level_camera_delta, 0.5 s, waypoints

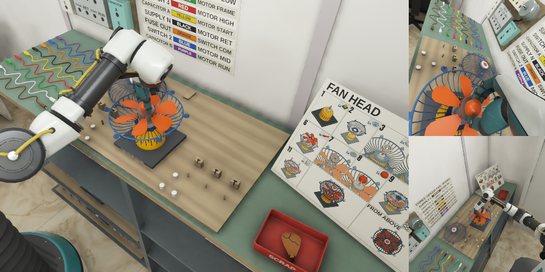R -156 568 659, 0 100 -1, -38 1 93, 27, tips 13 26 124, 24 68 126, 6 67 126, -10 41 64, -21 39 58. Base. Camera 731, 1 72 69, 100 -1 0

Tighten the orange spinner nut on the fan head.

R499499501501602499484t504518495i499490497m499491497r500500495l501500496 B500500500
